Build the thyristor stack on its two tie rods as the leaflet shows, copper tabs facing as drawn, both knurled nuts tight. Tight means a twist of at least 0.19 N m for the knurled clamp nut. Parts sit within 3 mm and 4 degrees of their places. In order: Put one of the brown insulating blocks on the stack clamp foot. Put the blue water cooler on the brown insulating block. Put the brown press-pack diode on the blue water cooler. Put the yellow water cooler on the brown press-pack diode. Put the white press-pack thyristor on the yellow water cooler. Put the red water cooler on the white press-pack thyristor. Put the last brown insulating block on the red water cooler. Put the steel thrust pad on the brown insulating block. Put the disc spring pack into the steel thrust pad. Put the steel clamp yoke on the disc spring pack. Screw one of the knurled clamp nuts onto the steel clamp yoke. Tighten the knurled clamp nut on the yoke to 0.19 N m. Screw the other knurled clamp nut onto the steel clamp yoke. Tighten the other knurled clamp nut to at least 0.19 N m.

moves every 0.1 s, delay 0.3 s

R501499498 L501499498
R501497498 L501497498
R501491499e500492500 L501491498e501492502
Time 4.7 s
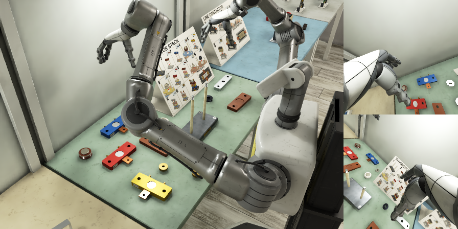C539 R543659570500600500407500536104t509490633i525612635m507613635r489613631e627663590 L447654521500600500593500464104t509510633i525388635m507387635r489387631e472658441

R501483499e500484500 L501483498e500484501
R501476498e500478500 L501476498e501478501
R501472498e500474499 L501472498e503474503
R500473498e500475499 L501474498e502475502
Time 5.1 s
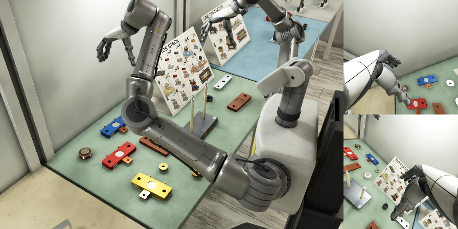C539 R543657570500600500407500536104t509490633i525612635m507613635r489613631e627661590 L447652521500600500593500464104t509510633i525388635m507387635r489387631e472657441

R500477499e500478500 L500477499e501478502
R500479499e500480500 L500479499e501480502
R501478499e500480500 L501478499e501479501
R501478498e500480500 L501478498e501480501
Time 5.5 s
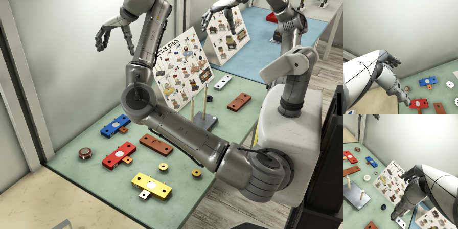C539 R543645570500600500407500536104t509490633i525612635m507613635r489613631e627650589 L447641520500600500593500464104t509510633i525388635m507387635r489387631e473646441

R501481497e500482501 L501481497e500482501
R501487498e500487502 L501487498e498486500
R501494499
hold
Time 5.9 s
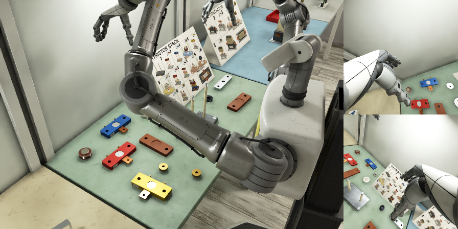C539 R543636570500600500407500536104t509490633i525612635m507613635r489613631e627641589 L447631521500600500593500464104t509510633i525388635m507387635r489387631e473637441

hold
hold
hold
B499500498
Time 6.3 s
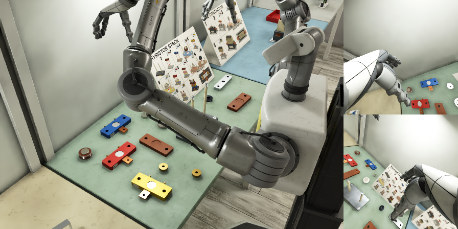C539 R543634570500600500407500536104t509490633i525612635m507613635r489613631e627638590 L447630521500600500593500464104t509510633i525388635m507387635r489387631e472633440

B496497488
B491492471
B485489455
B481486445
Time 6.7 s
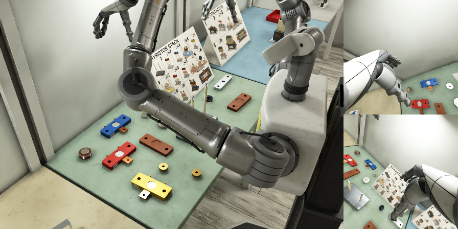C539 R544634570500600500407500536104t509490633i525612635m507613635r489613631e627638590 L447630521500600500593500463104t509510633i525388635m507387635r489387631e472633441

B480485442
B481487446
B485490457
B492494474
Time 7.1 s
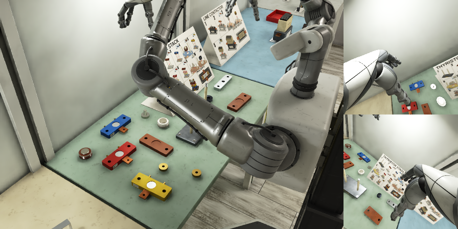C539 R572634579500600500413500549104t509490633i525612635m507613635r489613631e653638587 L470629544500600500587500450104t509510633i525388635m507387635r489387631e481633458

hold
hold
hold
hold
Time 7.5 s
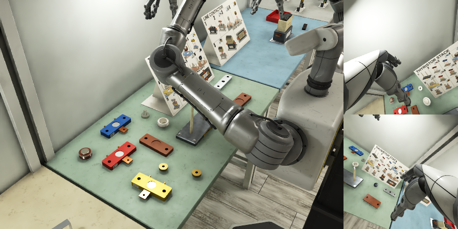C539 R594634581500600500419500558104t509490633i525612635m507613635r489613631e679637579 L488629558500600500581500441104t509510633i525388635m507387635r489387631e491633474

hold
hold
hold
hold
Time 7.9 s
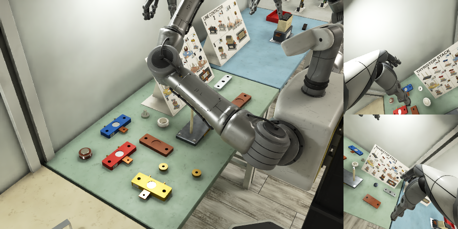C539 R593634581500600500419500558104t509490633i525612635m507613635r489613631e679638579 L487629558500600500581500441104t509510633i525388635m507387635r489387631e491633474

L500499498
Lr500507501
Lr499535497
Li501500500r500565471
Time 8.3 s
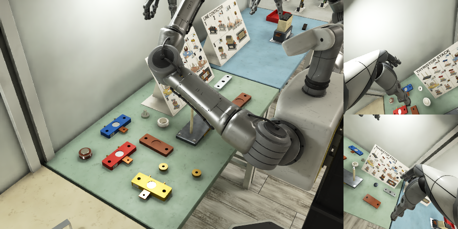C539 R593634581500600500419500558104t509490633i525612635m507613635r489613631e679637579 L487630558500600500581500442104t509510633i525388635m507387635r489387631e491633474

Lr500559448
R500499498 Lr503532445
Lr501507467
hold
